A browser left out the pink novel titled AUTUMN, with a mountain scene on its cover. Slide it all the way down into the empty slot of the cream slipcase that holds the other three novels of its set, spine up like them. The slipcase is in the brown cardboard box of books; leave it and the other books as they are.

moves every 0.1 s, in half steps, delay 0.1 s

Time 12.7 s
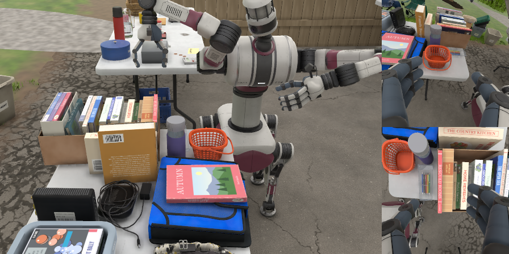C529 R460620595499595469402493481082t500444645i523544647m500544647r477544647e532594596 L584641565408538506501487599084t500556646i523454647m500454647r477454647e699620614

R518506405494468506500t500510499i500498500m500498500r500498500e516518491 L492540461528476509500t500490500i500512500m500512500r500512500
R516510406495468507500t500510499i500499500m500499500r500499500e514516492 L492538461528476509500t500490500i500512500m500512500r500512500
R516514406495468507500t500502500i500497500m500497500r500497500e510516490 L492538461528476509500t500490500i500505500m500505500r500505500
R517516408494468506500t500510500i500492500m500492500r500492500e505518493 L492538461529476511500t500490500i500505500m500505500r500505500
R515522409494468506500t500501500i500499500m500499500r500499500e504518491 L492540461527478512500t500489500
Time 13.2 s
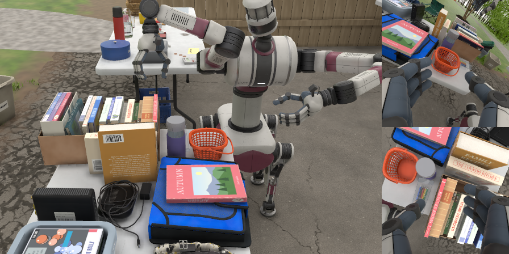C529 R465623569504594466413487453068t500454645i523540646m500540646r477540646e536598593 L582651554405530494482460590057t500543645i523468647m500468647r477468647e697626610

R516526406492470507500t500511499i500496500m500496500r500496500e500520488 L491542459527478512500t500492500i500501500m500501500r500501500
R517526408492470507500t500501500i500504500m500504500r500504500e499518489 L491538459528478514500t500493499i500506499m500506499r500506499
R514526412493468508500i500503500m500503500r500503500e496520489 L492538461529480516500i500501500m500501500r500501500
R514530412493468508500e490520487 L492540461529480516500t500494499i500503499m500503499r500503499
R513534410492470507500t500498500e485522486 L492540461529480516500t500487497i500505499m500505499r500505499
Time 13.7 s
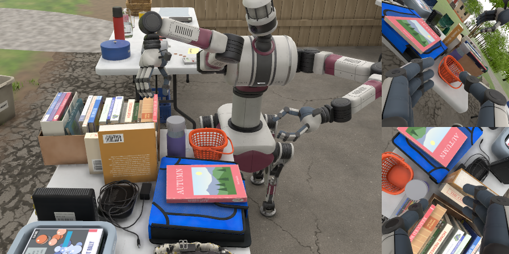C529 R470630542509593464433479429062t500460645i523539647m500539647r477539647e535605590 L580663542404519481473433569043t500533645i523472647m500472647r477472647e694639605

R514534412491470508500e485524486 L490540462528482517500t500498500i500499500m500499500r500499500
R514536412491470508500e483524487 L490538462529482518500
R513538412491470508500e479526487 L490542462529482518500
R513542412491470508500 L488542463529484518500
R514540414491470508500 L489540465528484521500
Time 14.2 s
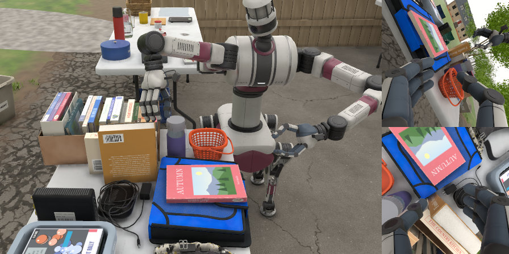C529 R475639521513591461455471416063t500459645i523540646m500540646r477540646e531610586 L577673532405511471476415546040t500530644i523472646m500472646r477472646e690650603

R513542417490470510500 L489542467528484521500
R511546418490470510500e460532486 L488546466528486521500
R512546420491470508500e449534487 L484546468529486523500
R510544428491474508500e447532488 L484548472529486523500
R509540435491476508500 L486548476527488524500
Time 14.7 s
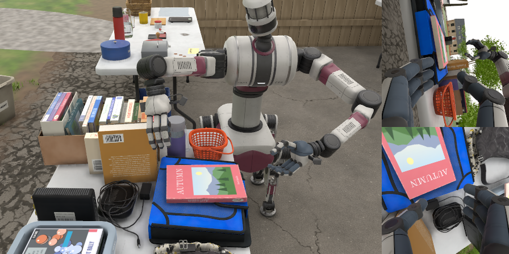C529 R480652497517590459485461409064t500459645i523540646m500540646r477540646e517619582 L574686522409500459492402516041t500530644i523472647m500472647r477472647e681670601

R505532449491482505500 L486540480523490521500
R503524464493488504500 L488532486519492517500
R500512479495492503500 L493520492510494510500
hold
hold
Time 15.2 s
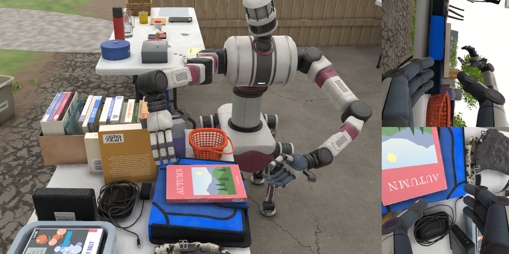C529 R481657489519588457496457410064t500459645i523540646m500540646r477540646e507623582 L571693518412495453505400502041t500530644i523472647m500472647r477472647e676680603

hold
R499504498 L497500499
R495516498500500504500 L494500497
R488532500500500509500 L490498494
R485550497501500513500 L488498495
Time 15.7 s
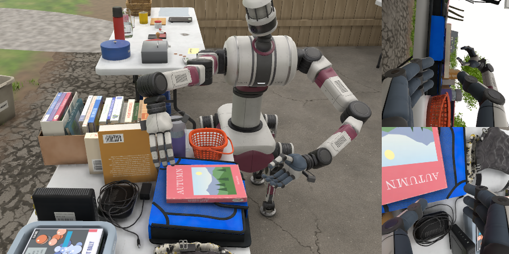C529 R480660489517589457497457410064t500459645i523540646m500540646r477540646e508623582 L570693518412495453505400503041t500530644i523472647m500472647r477472647e675680602

R479564496500500516500 L488498495
R479570496501500518500 L489498492
R483566498503500517500e521542493 L487498493
R490554499501500513500e521538493 L483498494
R502542499499500507500 L478498489
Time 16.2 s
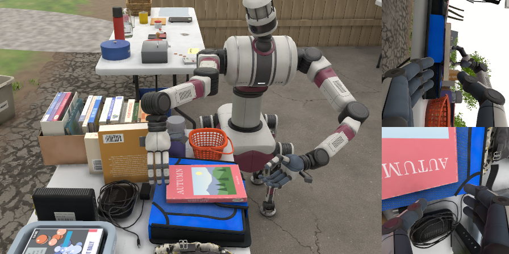C529 R475677488504591458504458409064t500459645i523540646m500540646r477540646e514632580 L567693516412495453505400503041t500530644i523472647m500472647r477472647e672679601

R516524500 L477498488
R529514502501500497500 L476498490
R538506502501500493500 L477498488
R545502502500500491500 L477498488
R549502502499500489500 L482498489
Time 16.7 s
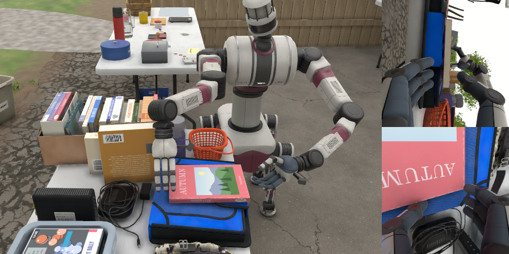C529 R481682488506590457503457410063t500459645i523540646m500540646r477540646e521635579 L561692513412495453505400503041t500530644i523472647m500472647r477472647e666679598

R551500501498500488500 L487500493
R551500501499500487500e531502503 L488500495
R548498503499502487500e529502502 L488500495
R538500502499500489500 L489500492
R531498501498500492500 L490496494
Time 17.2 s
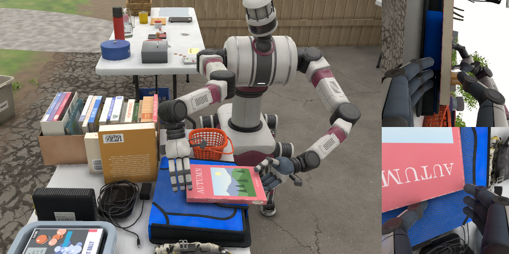C529 R496682489516588456498456410063t500459645i523540646m500540646r477540646e531635580 L557692511412495453505400503041t500530644i523472647m500472647r477472647e660678596

R514500501 L494500497
hold
Rt500499500 L500500500
hold
hold
Re497480502
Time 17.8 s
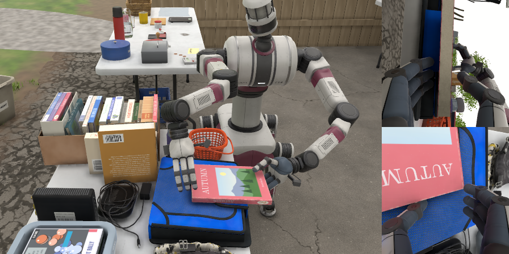C529 R497682489518588456497455411064t500458645i523540646m500540646r477540646e532634580 L556692511412495453505400503041t500530644i523472647m500472647r477472647e659678595

Re493458504
Re489450504
Re485450506
Re482452508
Re475452509
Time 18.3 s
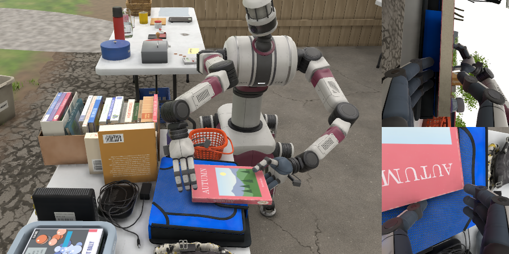C529 R497682489518588456497455411064t500458645i523540646m500540646r477540646e529622582 L556692510412495453505400503041t500530644i523472647m500472647r477472647e659678595

Re473458509
Re471462510
Rt500500501e466464510
R501500502502500499500e463468512
Re461472513
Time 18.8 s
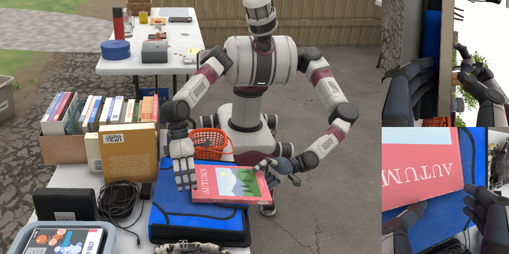C529 R497682489518588456497455411064t500458645i523540646m500540646r477540646e520612585 L556692511412495453505400503041t500530644i523472647m500472647r477472647e659678595

Re458476510
Re458480510
Re458484510
Rt500500499e459488509
Re459490512
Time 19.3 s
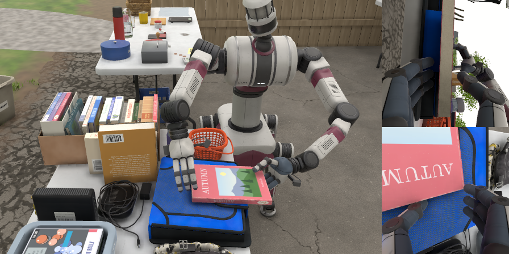C529 R498682489518588456497456410064t500458646i523540646m500540646r477540646e509607587 L556692511412495453505400503041t500530644i523472647m500472647r477472647e659678595

Re456494511
Re458498510
R500498500t500499500e461502508
R500498500e461504508 Lt500498500i500503500m500503500r500503500
R498490501e474498510 Lt500496500i500505500m500505500r500505500
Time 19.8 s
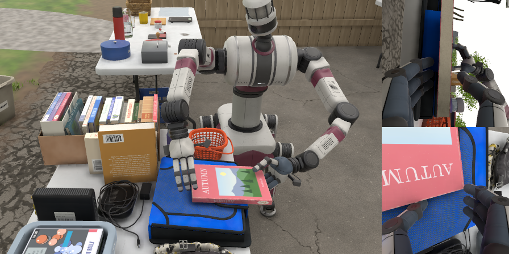C529 R498682489518588456497456410064t500459645i523540646m500540646r477540646e500606589 L556692510412495453505400503041t500530644i523472647m500472647r477472647e659678595

R499478503502500499500e488494507 L501500497
R500468504503498496500e495492507 L502498495t500496500i500505500m500505500r500505500
R497466506 L499500494t500496500i500505500m500505500r500505500
R498462508504500495500 L499502494500502500500t500496500i500505500m500505500r500505500
R501450511504500495500 L502500495t500496500i500505500m500505500r500505500
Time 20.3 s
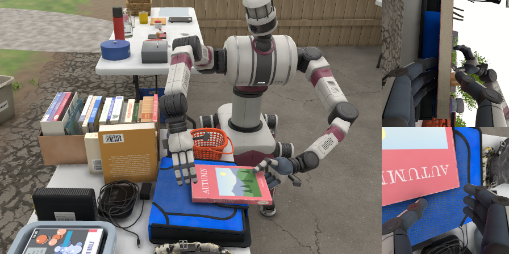C529 R497675490520588457497457410064t500458645i523540646m500540646r477540646e496605591 L556692510412495453505400503030t500526644i523478647m500478647r477478647e658677595

R503444514504498495500 L499498498t500496500i500505500m500505500r500505500
R504446516506498494500 Lt500496500i500505500m500505500r500505500
R508450518506498494500 Lt500496500i500502500m500505500r500505500
R512450521506498494500 Lt500496501i500499500m500505500r500505500
R514450524506498494500 Lt500496501m500505500r500505500
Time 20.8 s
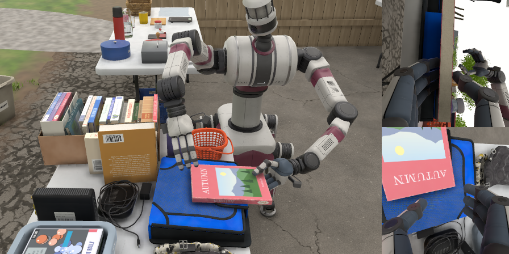C529 R498662494524589461496461408064t500458645i523540646m500540646r477540646e496599595 L556692509411495454505400503018t500520644i523484647m500484647r477485647e658677595

R516454525506498494500 Lt500496501m500500499r500501500
R520458528507496492500 L500494500494500497500t500495500
R521458529507496492500e464490522 L500486500486500492500t500491497i500505499m500506498r500506498
R522462531508498493500e426512523 L500476500479502487500t500483491i500511496m500514495r500513495
R520460532508498493500e429518524 L499472503472502483500t500475486i500517494m500520493r500518493
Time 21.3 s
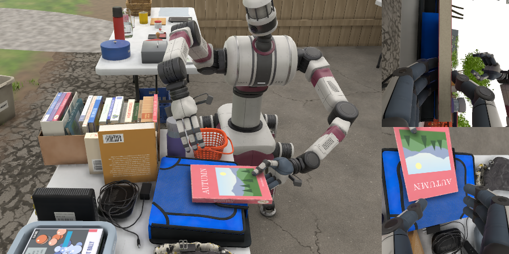C529 R503649501531589467496467406064t500458645i523540646m500540646r477540646e493593600 L556691509411495454502400508014t500516645i523482647m500484647r477486647e658676594

R523458533505498493500e448512518 L500470504467502482500r500515493
R529462534505498493500e462508514 L503470505465504483500t500474486i500517494r500513494
R527466535507498492500e467510514 L501474506466504480500r500512495
R526470538508496493500e475506512 L499480507466504480500
R529472539508496493500e476508514 L499480507464504481500
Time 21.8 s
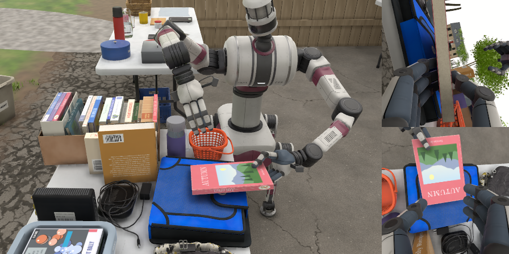C529 R510639511537589473495473404064t500458645i523540646m500540646r477540646e478597605 L556684510410498457486407535011t500515644i523482646m500486647r477490646e661671593

R530476541508498493500e475508512 L502484508464506481500
R528480542507498492500e474506515 L500484509464506481500
R529482543508496491500e477510513 L501488511464504481500
R525488536508496493500e483508510 L501492513465504483500
R521492529506498494500e484506509 L500490512465506483500t500476487i500519493m500519491r500514493
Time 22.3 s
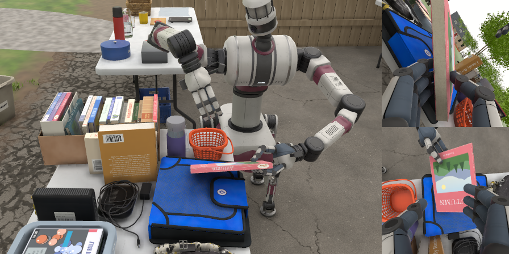C529 R518632523544588481497480402064t500458645i523540646m500540646r477540646e471599609 L556679513408501461472429565011t500514644i523482647m500485648r477489647e664668593

R518490529504498495500e486506508 L499486514462506482500
R516494523504498495500e490506503 L500492516464506481500
R510500513e494504501 L501498513464506481500
L501496513464506481500
L500494516465506483500t500477489m500520491r500515493
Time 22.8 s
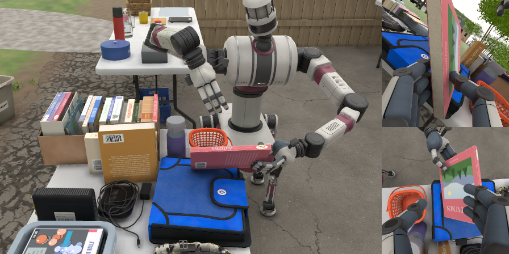C529 R522631529547587484497483401064t500458645i523540646m500540646r477540646e468600611 L556677517406503465467459585011t500514643i523482647m500485648r477488647e666666593

L500496516465506483500
L500500516465508483500
L500500516465508483500
L498500517463506484500
L498500517465506483500
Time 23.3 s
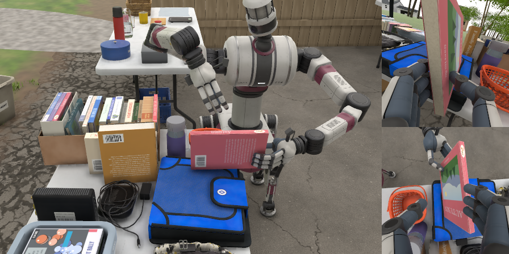C529 R522631529547587484497483401064t500458645i523540646m500540646r477540646e468600611 L556677521405506469469489594011t500514644i523482647m500485648r477488647e668665593

L498502513472506486500
L498502508478504489500t500477489i500517494m500520491r500517492
L500502504
hold
L499500498499500498500
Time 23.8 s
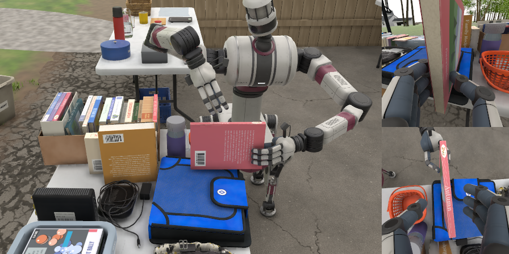C529 R522631529547587484497483401064t500458645i523540646m500540646r477540646e468600610 L556677524404508472473514595011t500514644i523484646m500486647r477487648e670665594

L499500498
hold
Rt500503500i500497500m500497500r500497500
R505506497501500506500t500505500i500495500m500495500r500495500
R512514493502502512500e517498486
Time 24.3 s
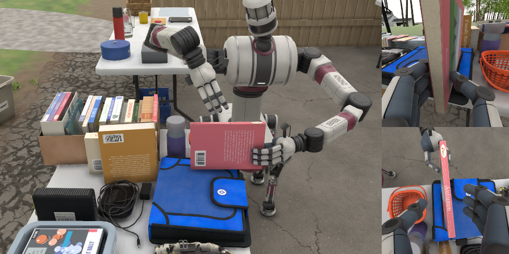C529 R522631529547587484497483401062t500459645i523539646m500539646r477539646e468600611 L555677524404508472473514595011t500514644i523484646m500486647r477487648e669666594

R520524491505502520500t500505500i500495500m500495500r500495500e526504474 L500500500
R524532489505502525500t500505500i500495500m500495500r500495500e535502469 L500500500501498497500
R524534489504502523500t500505500i500495500m500495500r500495500e532506468 L500500500
R520530491503502517500t500505500i500495500m500495500r500495500e521512477 Lt500477489i500515494r500518491
R512530493t500505500i500495500m500495500r500495500e509514483
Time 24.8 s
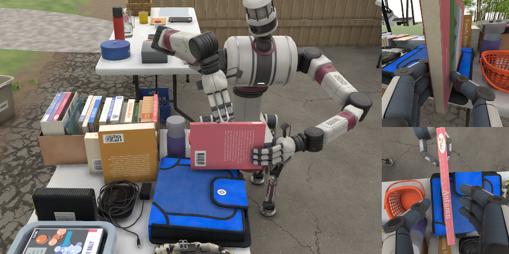C529 R528639526528595487498487401047t500466645i523531647m500531647r477531647e476601603 L555677524404508472473514595011t500514644i523484646m500486647r477487647e670665594

R509528495t500505500i500495500m500495500r500495500e499516489
R507526496500500500500t500505500i500495500m500495500r500495500e493520492
R508526498t500505500i500495500m500495500r500495500e493520492
R505522497t500505500i500495500m500495500r500495500e496518493
R503516498t500505500i500495500m500495500r500495500e498514492
